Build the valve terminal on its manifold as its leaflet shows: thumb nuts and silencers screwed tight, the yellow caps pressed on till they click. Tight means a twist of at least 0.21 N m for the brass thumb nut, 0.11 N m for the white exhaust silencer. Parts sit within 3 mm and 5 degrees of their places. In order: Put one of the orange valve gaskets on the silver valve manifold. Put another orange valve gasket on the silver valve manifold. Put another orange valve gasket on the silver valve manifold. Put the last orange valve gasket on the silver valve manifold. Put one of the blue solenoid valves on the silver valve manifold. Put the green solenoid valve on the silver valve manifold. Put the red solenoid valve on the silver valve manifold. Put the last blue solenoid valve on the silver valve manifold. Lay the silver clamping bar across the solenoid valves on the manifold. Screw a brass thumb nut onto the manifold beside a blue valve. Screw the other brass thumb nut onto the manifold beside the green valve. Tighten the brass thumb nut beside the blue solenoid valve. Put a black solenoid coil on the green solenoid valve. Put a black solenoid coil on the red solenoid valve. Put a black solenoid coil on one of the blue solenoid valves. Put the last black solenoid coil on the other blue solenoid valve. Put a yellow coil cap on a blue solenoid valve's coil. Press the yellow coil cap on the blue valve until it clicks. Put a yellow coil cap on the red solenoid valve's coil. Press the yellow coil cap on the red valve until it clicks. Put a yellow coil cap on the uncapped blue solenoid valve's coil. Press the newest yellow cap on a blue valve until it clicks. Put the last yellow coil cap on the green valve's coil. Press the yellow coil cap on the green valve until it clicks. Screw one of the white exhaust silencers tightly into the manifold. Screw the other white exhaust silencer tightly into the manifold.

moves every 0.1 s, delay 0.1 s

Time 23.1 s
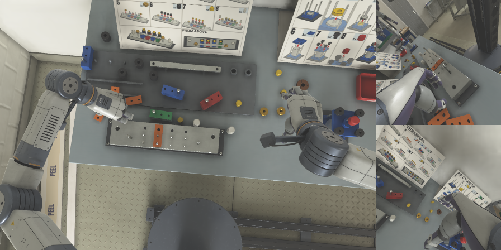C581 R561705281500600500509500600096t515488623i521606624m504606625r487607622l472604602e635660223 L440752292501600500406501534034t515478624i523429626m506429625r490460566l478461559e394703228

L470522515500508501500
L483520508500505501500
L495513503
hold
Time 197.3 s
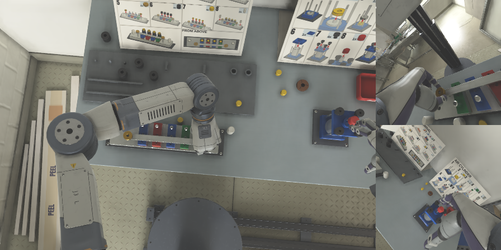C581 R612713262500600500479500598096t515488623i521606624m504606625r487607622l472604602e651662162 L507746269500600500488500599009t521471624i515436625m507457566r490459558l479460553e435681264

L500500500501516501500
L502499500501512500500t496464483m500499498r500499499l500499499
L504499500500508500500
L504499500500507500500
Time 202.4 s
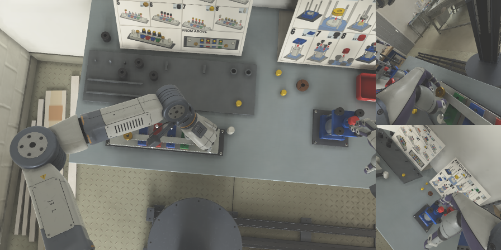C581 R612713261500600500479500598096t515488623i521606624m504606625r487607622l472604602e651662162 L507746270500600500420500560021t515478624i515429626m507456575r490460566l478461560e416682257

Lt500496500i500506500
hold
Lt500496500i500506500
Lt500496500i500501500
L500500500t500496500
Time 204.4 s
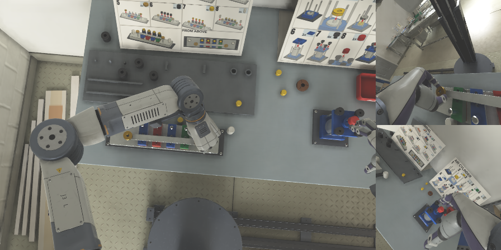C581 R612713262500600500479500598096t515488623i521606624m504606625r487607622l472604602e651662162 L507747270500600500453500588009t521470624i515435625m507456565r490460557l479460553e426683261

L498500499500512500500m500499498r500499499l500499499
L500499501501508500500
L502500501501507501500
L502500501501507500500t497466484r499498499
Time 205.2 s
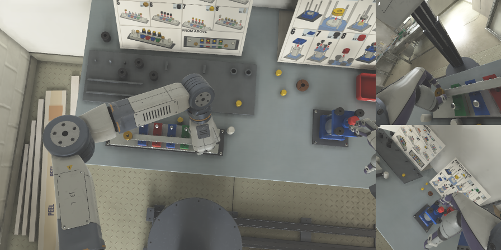C581 R612713261500600500479500598096t515488623i521606624m504606625r487607622l472604602e651662162 L506747269500600499480501598008t520469624i516437625m507455563r490457556l478459551e433683263

L506499502501511499500e512495504
L502500500500500500500
L504500500t500472486i504528485
Lt499479489i505527485
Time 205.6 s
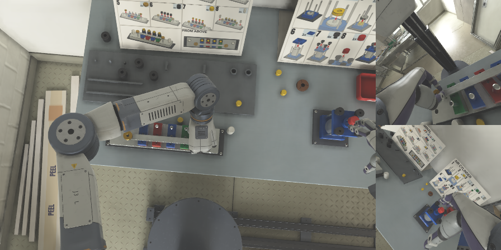C581 R611712261501600500479500598096t515488623i521606624m504606625r487607622l472604602e651662162 L504747269499600499494501600000t521455620i518446622m507455563r490457556l478459551e435682264

Li505527485
hold
Lt498480489i506528484
Lt498480490i506529484
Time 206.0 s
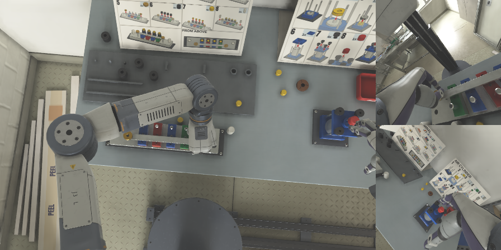C581 R612712261500600500479500598096t515488623i521606624m504606625r487607622l472604602e651662162 L504747268499600499492501600000t522453619i517446623m507455563r490457556l478459551e435682264

L507499503t497485493i505524487m500500501r500500501
L507498503t495502501i502507497m499501505r500503503l501501503
Lt493521505i499489501m499501509r501503506l501503505
Lt493526505i498482502m500501506r500501506l500502505
Lt492527505i497480502m500500503r500500504l500501503
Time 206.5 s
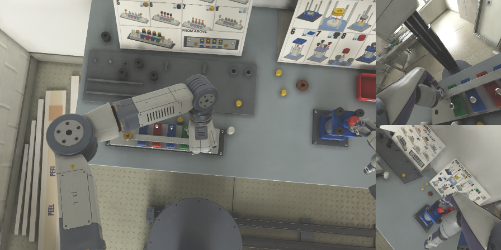C581 R612712261500600500479500598096t515488623i521606624m504606625r487607622l472604602e651662162 L504747268499600499492501600000t523452619i518445623m506456567r490460559l479460554e435682264

Lt489530505i498488501m500500502r500500502l500500502
Lt486533505i499497500r500500502l501500502
Lt484535504i500501500m500500502r500500502
Lt482538504i500502500m500500502r500500502l501500502
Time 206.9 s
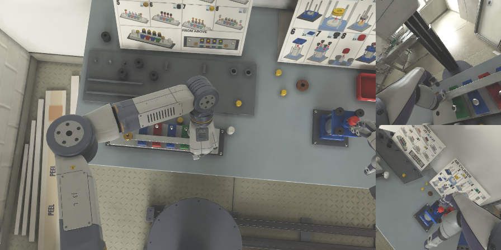C581 R612712261500600500479500598096t515488623i521606624m504606625r487607622l472604602e651662162 L504746267499600499492501600003t525459619i515427625m506456572r490460563l478461557e435682264

Lt492513500m500500502r500500502
Lt503492500m500500502l500500501
Lt506485501i500501500
hold
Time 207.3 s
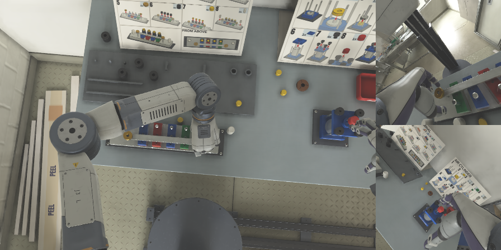C581 R612713262500600500479500598096t515488623i521606624m504606625r487607622l472604602e651662162 L506747269500600499491501600033t509491624i515428625m506457574r490460565l479461559e435682264

Lt503493500
hold
L500500500500498500500
L500500500500492500500
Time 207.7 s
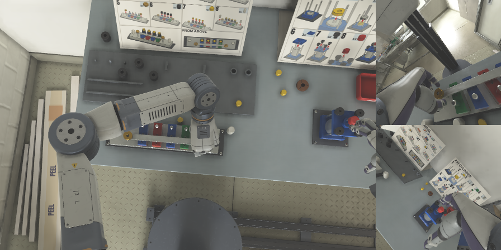C581 R612713262500600500479500598096t515488623i521606624m504606625r487607622l472604602e651662162 L506747269500600499491501600020t515478624i515428625m506457574r490460566l479461559e435682264

L501500500500483500500
L501500501500472500500
L502500502501463500500
L501500502501458500500
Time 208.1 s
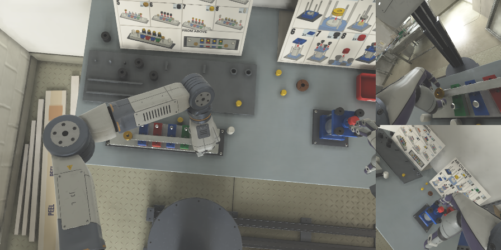C581 R612713261500600500479500598096t515488623i521606624m504606625r487607622l472604602e651662162 L506747269500600499471501596020t515477624i515428625m506457574r490460566l479461559e431683263

L502500501501459500500e466499487
L501500500500466499500
L502499500500475499500
L501500500500487499500
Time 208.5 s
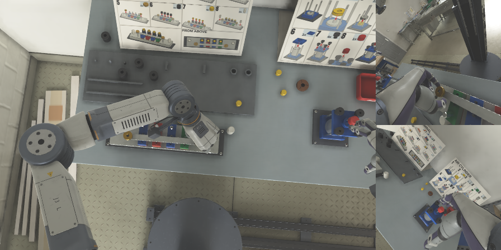C581 R612713261500600500479500598096t515488623i521606624m504606625r487607622l472604602e651662162 L506747270499600500427499569020t515477624i515428625m506457574r490460566l479461559e419683258

L501500500500495500500
hold
hold
hold
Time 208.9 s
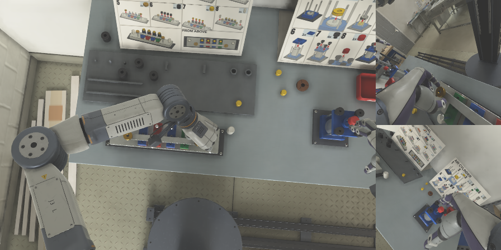C581 R612713261500600500479500598096t515488623i521606624m504606625r487607622l472604602e651662162 L507746270500600500420500560020t515477624i515428625m506457574r490460566l479461559e416683257

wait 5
Lt500496500i500505500
hold
Lt500496500i500505500
Lt500496500i500505500
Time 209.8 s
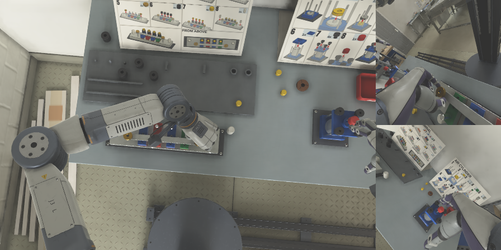C581 R612713261500600500479500598096t515488623i521606624m504606625r487607622l472604602e651662162 L507746270500600500420500560015t515474624i515432625m506457574r490460566l479461559e416683257

L500501500t500496500i500501500
Lt500499500
Lt501487497i502515496m500500499r500500499l500500499
Lt503474490i505528489m500500497r500500497l501500498
Lt504464484i507537482l501500497
L500500500m500500497r500500497
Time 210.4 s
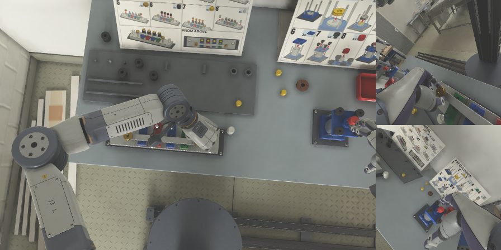C581 R612713261500600500479500598096t515488623i521606624m504606625r487607622l472604602e651662162 L507747270500600500420500560011t515471624i516434625m506457573r490459565l479461559e416683257

L500500499500504500500m500500497r500500497l501500497
L500499500501512500500t505465484m500500497
L501500501500518500500t506465484i506535483m500500497r500500497l500500498
L501500501500521500500m500500497r500500497l500500498
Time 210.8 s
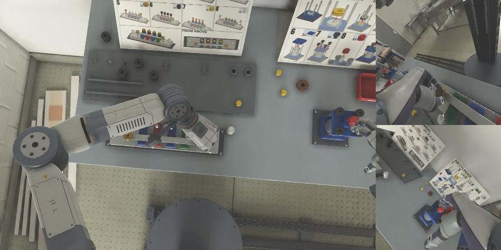C581 R612713261500600500479500598096t515488623i521606624m504606625r487607622l472604602e651662162 L507747270500600500424500565010t514470624i515435625m506456569r490460561l480461555e417684257

L500500500500521500500e518498508
L500500499500521500500t501466484m500500497r500499498l500499498
L500500499500521500500
L499500499500521500500
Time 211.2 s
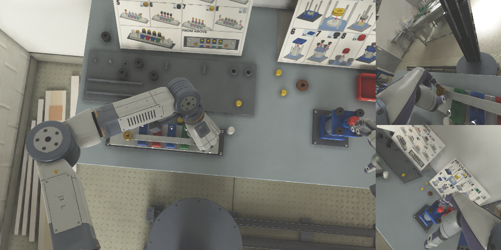C581 R612713262500600500479500598096t515488623i521606624m504606625r487607622l472604602e651662162 L507747270500600501444500583009t520470624i515435625m507456566r490460558l479461553e424683260

L499500499500521501500t496467485m500499498r499499498l500499499
L499500499500521501500
L498500499500519501500
L499500500500500500500t492467485r500498499l500499499
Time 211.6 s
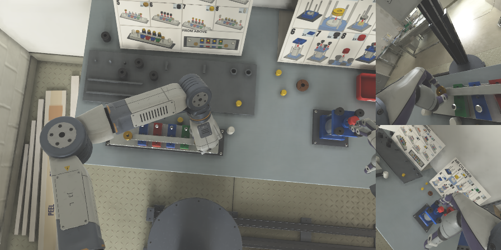C581 R612713262500600500479500598096t515488623i521606624m504606625r487607622l472604602e651662162 L508747270500600500469500595009t524469624i515435625m507456563r490458556l478460552e431684263

hold
L499500500
Lt491467485i507536483
hold
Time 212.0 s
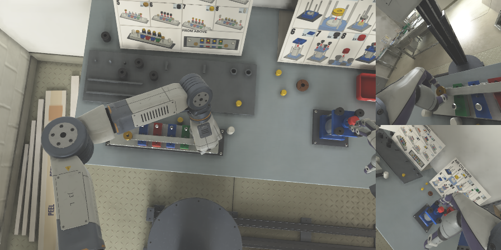C581 R612713261500600500479500598096t515488623i521606624m504606625r487607622l472604602e651662162 L507747270501600500468500595009t523469624i515435625m507455563r490457556l478459551e431684263

Lt494468486i507535483
Lt495484495i503518494
L500499500t500501500i500499500
Lt500502500i500498500
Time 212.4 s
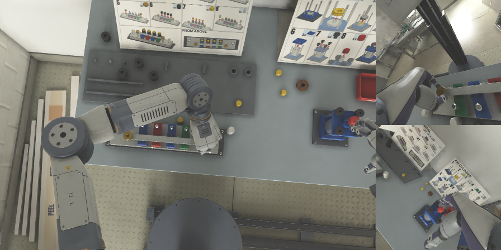C581 R612713261500600500479500598096t515488623i521606624m504606625r487607622l472604602e651662162 L507747270500600500468500595010t523470624i515434625m507455563r490457556l478459551e431684263

Lt500504500i500496500
hold
hold
Lt497502500i500501500m500501503r500502502l500501502
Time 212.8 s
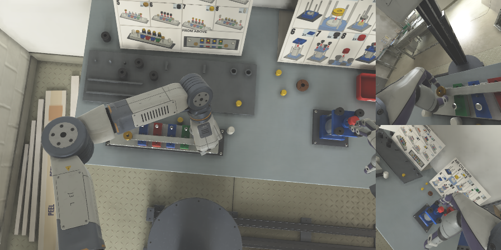C581 R612713261500600500479500598096t515488623i521606624m504606625r487607622l472604602e651662162 L507746270500600500468500595016t523474624i515430625m507455563r490457556l478459551e431684263

Lt495502500i500501500m500500506r500501504l500501503
Lt494502500m500500506r500502507l501502506
Lt495501500m500500503l500500504
L499500499m500500502r500501503l500500502
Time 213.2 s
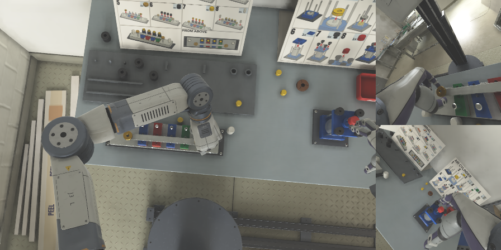C581 R612713261500600500479500598096t515488623i521606624m504606625r487607622l472604602e651662162 L508746270500600500469500595017t518475624i515431625m507456569r490459561l478460555e431684263

L499500498m500500502r500500502l500500502
Lr500500502
Lm500500502
Lm499500502r500500502l501500502
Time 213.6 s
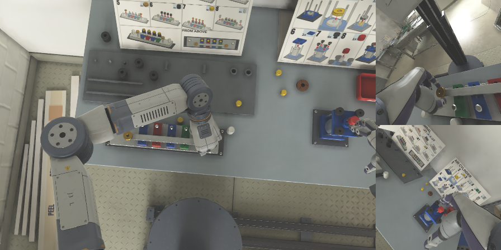C581 R612713261500600500479500598096t515488623i521606624m504606625r487607622l472604602e651662162 L507746270500600501469500595017t516476624i515431625m507456571r490459564l478460558e431684262

hold
Li500501500m500500503r500501502l501501502
Lt499496500i500505500r500501501
Lm500500502
Li500505500
Lt500494499i501508498r500500499l500500499
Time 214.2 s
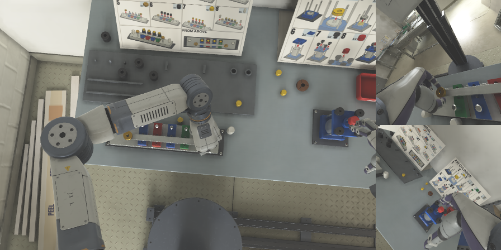C581 R612713261500600500479500598096t515488623i521606624m504606625r487607622l472604602e651662162 L507746270500600500469500595014t515474624i515433626m507456574r490460566l479461560e431684262

Lt502480494i503521493m500500497r500500497l500500498
Lt504467487i506533485l501500497
L500500500500505500500t504465485i507535483m500500497r500500497
L500500500499512501500t504464484i507535482m500500497r500500497l501499497
L499500500500517501500m500500497r500500497
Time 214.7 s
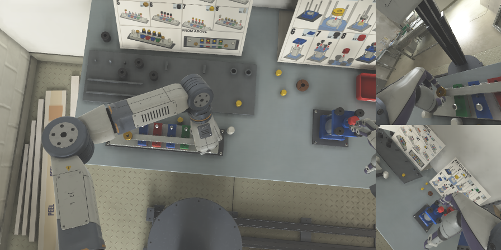C581 R612713262500600500479500598096t515488623i521606624m504606625r487607622l472604602e651662162 L508747270500600500472500596010t515471624i515436625m506456571r490460563l479461557e431684263

L499500500500519500500m500500497r500500497l500500497e516496505
L500500500500520500500m500500497r500500497l500500498
L500500500500520500500
L499500500500520500500m500500497r500499497l500499498
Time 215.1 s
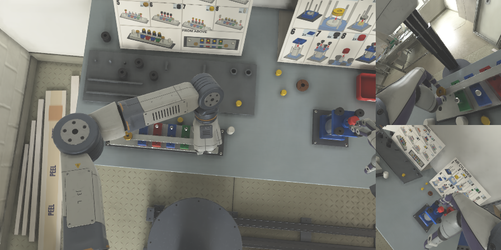C581 R612713261500600500479500598096t515488623i521606624m504606625r487607622l472604602e651662162 L508747270500600500497500600010t519471624i515436625m506456567r490460559l479461554e437683264

L499500500500520500500
L499500500500517501500t497466485i507536482m500500497l500499498
L499500500500513501500
L498500501500509501500t494466485m500499498r499499499l500499499
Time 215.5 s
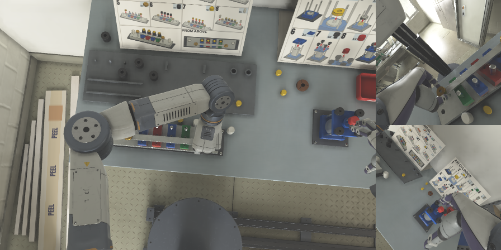C581 R612713261500600500479500598096t515488623i521606624m504606625r487607622l472604602e651662162 L508746269500600500520500598009t523470624i515436625m507456564r490459557l479460552e443683265

L498500501500508500500e505495502
L498500501500507500500t492466485r499498499l500499499
L500500500500499500500
hold
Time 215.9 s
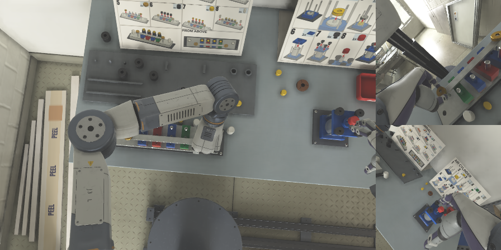C581 R612713261500600500479500598096t515488623i521606624m504606625r487607622l472604602e651662162 L508746269500600499529501596010t523470624i515436625m507455563r490458556l478458551e445682266

L499500500500497500500t491467485
hold
hold
Lt494475491i505527489
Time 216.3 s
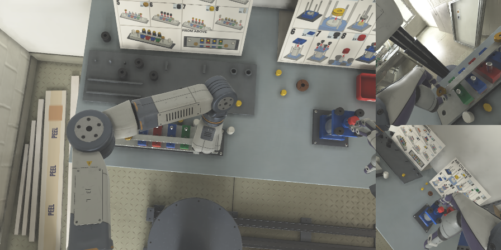C581 R612713261500600500479500598096t515488623i521606624m504606625r487607622l472604602e651662162 L508746269500600499525501597010t522470624i515436625m507455563r490457556l478458551e444682266

L500499500t497493498i501508498
Lt500501500i500499500
Lt500503500i500497500
Lt499503500i500496500
Li500498500
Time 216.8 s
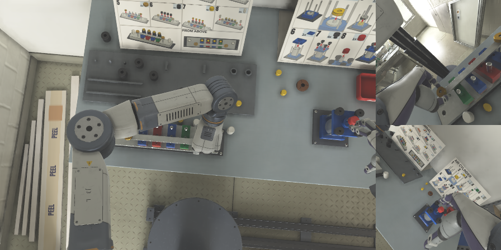C581 R612713261500600500479500598096t515488623i521606624m504606625r487607622l472604602e651662162 L508746269500600499525501597014t523473624i515433625m507455563r490457556l478458551e445682266

hold
Lt497502500m500501504r500502502l500501501
Lt495501500m500502507r500502506l501502505
L499496500500499500500t495501501m500501509r500500505l500502504
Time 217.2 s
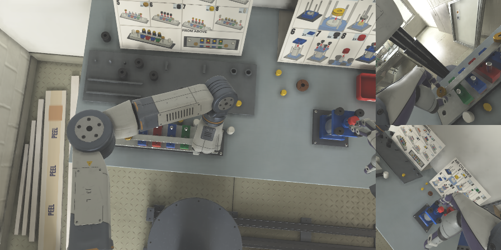C581 R612713261500600500479500598096t515488623i521606624m504606625r487607622l472604602e651662162 L508746269500600499525501597016t521475624i515431625m507456565r490459557l478459551e445682266

L499488500500498500500t496501501m500502504r500500503l500500505
L495481501500490500500i500499500m500500502r500500502l500501504
L489477501500479500500t498501500m500500502r500500502l501501504
L484481501500469500500m500499504r500500502
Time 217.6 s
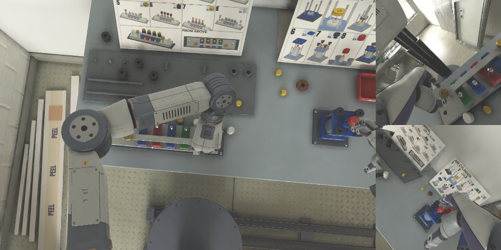C581 R612713261500600500479500598096t515488623i521606624m504606625r487607622l472604602e651662162 L507741270500600500517500598017t516476625i515431626m507458571r490459562l478461557e443680266

L481487502500464500500m500500502r500500502
L481494502500462500500m500499502r500500502
L481497502500462500500r500500502l500500501e453498483
L481498501500462500500
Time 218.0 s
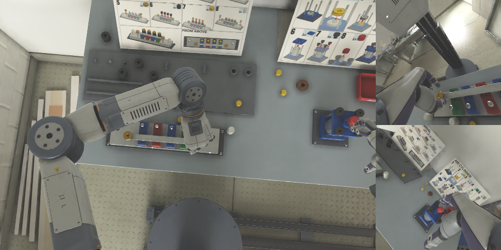C581 R612713261500600500479500598096t515488623i521606624m504606625r487607622l472604602e651662162 L499737270499600500470500595018t515477625i515430626m507457574r490459564l479461559e426679262

L481498502500463500500r500501501
L481499502500462499500
L481499502500462499500
L481500501500462500500e460493472
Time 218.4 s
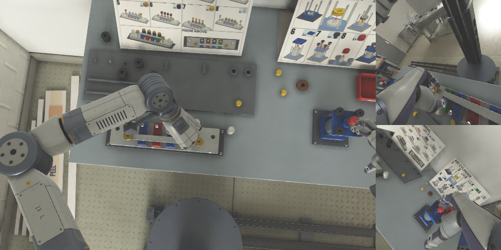C581 R612713261500600500479500598096t515488623i521606624m504606625r487607622l472604602e651662162 L492736271500600500428500569019t515477625i515430626m507457574r490460566l478461560e409679254

L481499501500462500500
L481499502500463500500
L481499502500462500500
L481499502500462500500
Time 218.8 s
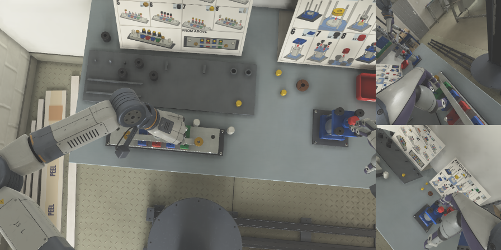C581 R612713261500600500479500598096t515488623i521606624m504606625r487607622l472604602e651662162 L485736272500600500403500526019t515477625i515430626m507457574r490460566l478461560e394676243

L482499501500463500500
L482499501500463500500
L481499501500462500500
L481499502501462500500
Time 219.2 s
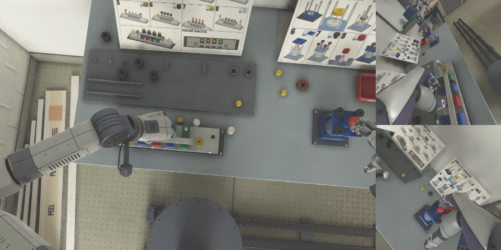C581 R612713261500600500479500598096t515488623i521606624m504606625r487607622l472604602e651662162 L478735272500600499403499476019t515477625i515430626m507457574r490460566l478461560e385674231

L481498502501462500500e487493479
L482499502500462500500e490497483
L482499502500462500500e493500487
L482500502500462500500
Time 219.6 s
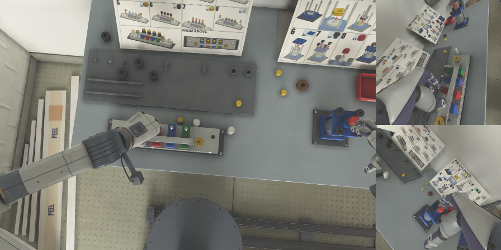C581 R612713261500600500479500598096t515488623i521606624m504606625r487607622l472604602e651662162 L471735273500600500427500432019t515477625i515430626m507457574r490460566l478461560e379671223

L481498503501461500500
L481498503500462500500
L481499502500462500500
L482500502500462500500
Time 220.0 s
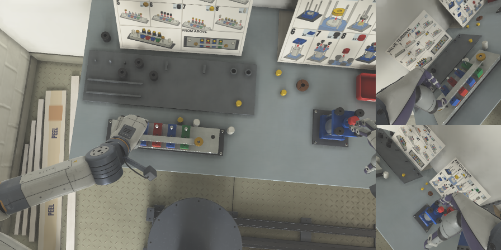C581 R612713261500600500479500598096t515488623i521606624m504606625r487607622l472604602e651662162 L463734273500600500469500405019t515477625i515430626m507457574r490460566l478461560e378673220

L482501503500461500500
L482505503500462501500e511508518
L482510502499462501500
L485515501500469501500
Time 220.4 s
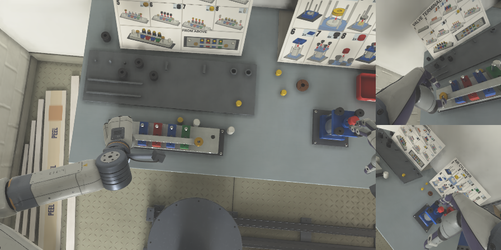C581 R612713261500600500479500598096t515488623i521606624m504606625r487607622l472604602e651662162 L456735274500600501519501402019t515477625i515430626m507457574r490460566l478461560e380676224

L490519500499480501500
L495517500500491501500
hold
L500503499500499500500
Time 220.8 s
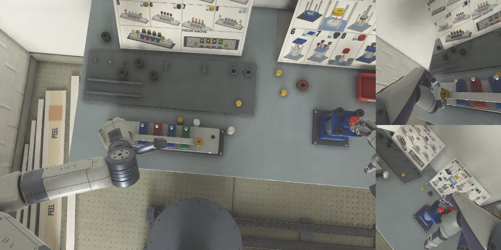C581 R612713261500600500479500598096t515488623i521606624m504606625r487607622l472604602e651662162 L453741275500600501542501409019t515477625i515430626m507457574r490460566l478461560e384681228

hold
hold
hold
L500504500
L501509500
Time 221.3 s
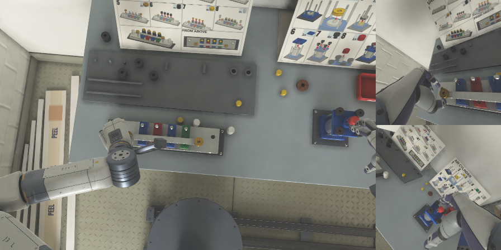C581 R612713261500600500479500598096t515488623i521606624m504606625r487607622l472604602e651662162 L453742274500600500542500409019t515477625i515430626m507457574r490460566l478461560e384681228

L501512499
L501511499
L500507499
hold
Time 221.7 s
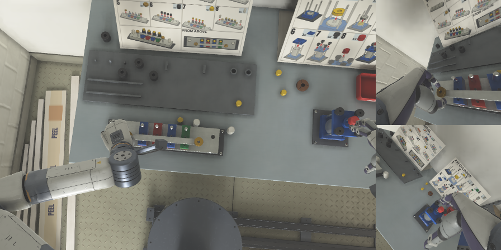C581 R612713261500600500479500598096t515488623i521606624m504606625r487607622l472604602e651662162 L453746274500600500542500409019t515477625i515430626m507457574r490460566l478461560e385683228

hold
L500500500
hold
Lt500494500i500506500
hold
Li500506500
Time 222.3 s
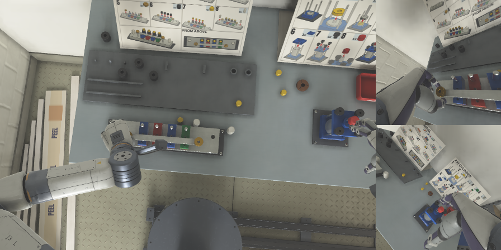C581 R612713261500600500479500598096t515488623i521606624m504606625r487607622l472604602e651662162 L453746274500600500542500409015t515474625i515432626m507457574r490460566l478461560e385683228

Lt500495500i500500499
Lt501487496i502515495m499500499r500500499l501499499
Lt502474490i505529489m500500497r500500497l501500497
Lt504464483i507538482
Lm500500497r500500497l501500497
L501499500500505500500i507536483m500500497r500500497l501499497
